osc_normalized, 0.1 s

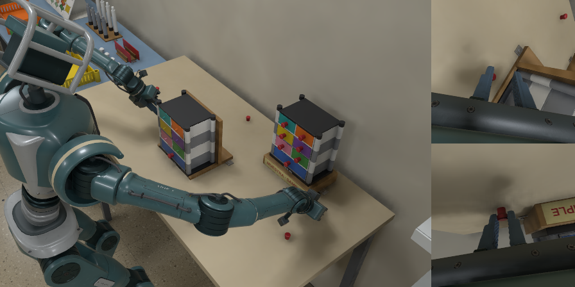R 663 -475 22, 72 5 -69, -7 100 0, 17. L 480 179 90, 51 -28 -81, 34 -80 49, 31. Base. Camera -166 -988 1088, 46 59 -66, 80 -61 2

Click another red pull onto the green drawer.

[0.000, 0.000, 0.044, 0.000, 0.000, 0.000, 1.00, 0.000, 0.000, 0.000, 0.000, 0.000, 0.000, 0.43, 0.000, 0.000, 0.000]
